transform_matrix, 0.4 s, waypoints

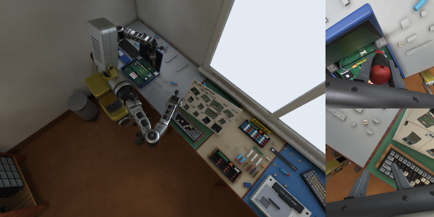R 304 -356 173, 16 20 -97, 76 -65 0, 48. L 445 89 192, 1 -1 -100, -60 -80 0, 32. Base. Camera -53 -726 1268, 23 34 -91, 79 -61 -2
right matrix: 0.626 0.763 0.163 0.304 0.736 -0.646 0.199 -0.356 0.257 -0.005 -0.966 0.173; gripper: 0.048
left matrix: 0.796 -0.605 0.014 0.445 -0.605 -0.797 -0.012 0.089 0.018 0.002 -1.000 0.192; gripper: 0.032
base: 0.000 0.000 0.000

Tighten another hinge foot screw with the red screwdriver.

left matrix: 0.979 0.201 0.019 0.446 0.201 -0.980 0.003 0.090 0.019 0.001 -1.000 0.193; gripper: 0.029
